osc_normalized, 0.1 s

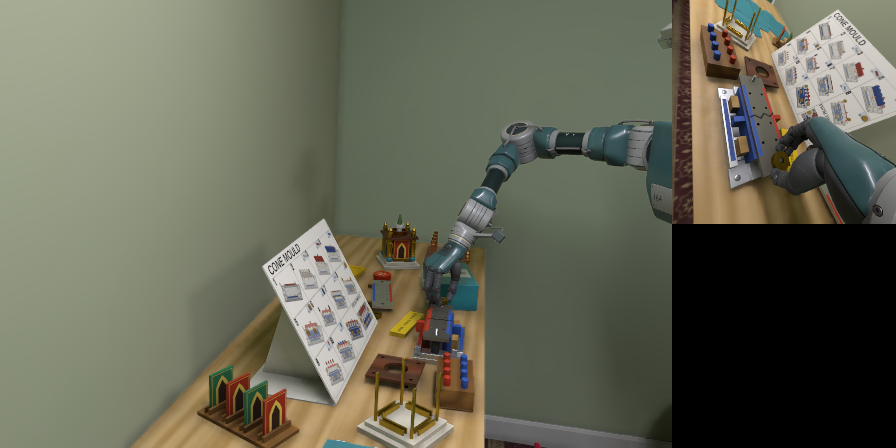R 550 -132 86, 0 0 -100, 86 51 0, 25, tips 15 27 125, 24 66 126, 6 67 126, -10 40 66, -21 39 59. Base. Camera 879 1292 617, -4 -97 -24, -100 3 3

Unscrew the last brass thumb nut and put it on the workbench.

[0.000, 0.000, 0.000, 0.000, 0.000, 0.000, 0.83, 0.001, 0.026, -0.008, -0.004, -0.033, -0.010, 0.000, -0.027, -0.006, 0.005, 0.007, -0.010, -0.002, 0.000, -0.013, 0.000, 0.000, 0.000]
